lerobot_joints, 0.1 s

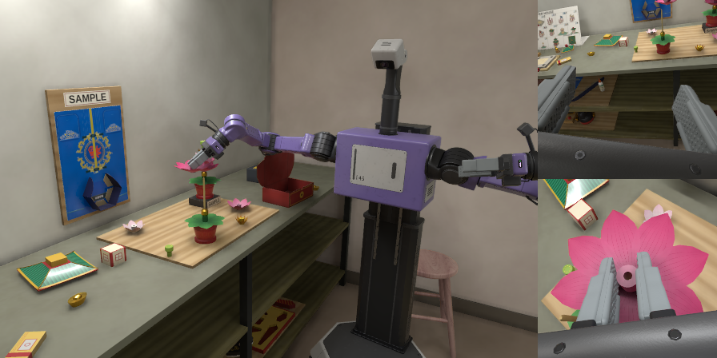R joints 119 104 81 119 28 91 22, 476 -568 1080, 63 -45 -64, -58 -82 0, 20. L joints 149 102 56 106 3 -87 126, 427 334 1200, 29 -94 -15, -91 -23 -35, 94. Torso joints 709. Camera 1512 511 1446, -78 -56 -27, -58 81 2
{"right_j1.pos": 119.0, "right_j2.pos": 104.1, "right_j3.pos": 80.5, "right_j4.pos": 119.2, "right_j5.pos": 27.8, "right_j6.pos": 91.1, "right_j7.pos": 22.3, "right_grip.pos": 22, "left_j1.pos": 149.0, "left_j2.pos": 102.3, "left_j3.pos": 56.5, "left_j4.pos": 106.0, "left_j5.pos": 2.7, "left_j6.pos": -87.2, "left_j7.pos": 125.7, "left_grip.pos": 100, "t1.pos": 708.8}

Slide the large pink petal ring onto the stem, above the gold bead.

{"right_j1.pos": 119.4, "right_j2.pos": 97.3, "right_j3.pos": 80.9, "right_j4.pos": 122.3, "right_j5.pos": 26.2, "right_j6.pos": 97.0, "right_j7.pos": 26.3, "right_grip.pos": 17, "left_j1.pos": 149.0, "left_j2.pos": 102.3, "left_j3.pos": 56.5, "left_j4.pos": 105.9, "left_j5.pos": 2.7, "left_j6.pos": -87.2, "left_j7.pos": 125.7, "left_grip.pos": 100, "t1.pos": 708.8}
